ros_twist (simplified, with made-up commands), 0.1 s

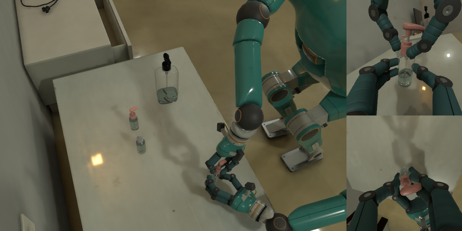R 602 228 548, 30 7 -95, -95 -5 -31, 16, tips 0 -16 144, 12 18 147, -12 15 147. L 615 234 502, 47 -88 -7, -85 -43 -31, 23, tips 0 23 146, 12 -17 145, -12 -17 145. Camera 886 600 1455, -20 -55 -81, -94 35 0

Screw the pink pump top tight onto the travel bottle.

right_twist: {linear: {x: -0.003, y: -0.001, z: 0.004}, angular: {x: 0.00, y: 0.00, z: 0.00}}
right_gripper: {position: 0.022}
right_thumb: {thumb_x: 0.000, thumb_y: -0.042, thumb_z: 0.000}
right_index: {index_x: 0.000, index_y: 0.037, index_z: -0.003}
right_middle: {middle_x: 0.000, middle_y: 0.057, middle_z: -0.002}
left_twist: {linear: {x: 0.000, y: 0.000, z: 0.000}, angular: {x: 0.00, y: 0.00, z: 0.00}}
left_gripper: {position: 0.008}
left_thumb: {thumb_x: 0.000, thumb_y: -0.017, thumb_z: -0.019}
left_index: {index_x: 0.000, index_y: 0.000, index_z: 0.000}
left_middle: {middle_x: 0.000, middle_y: -0.014, middle_z: 0.002}
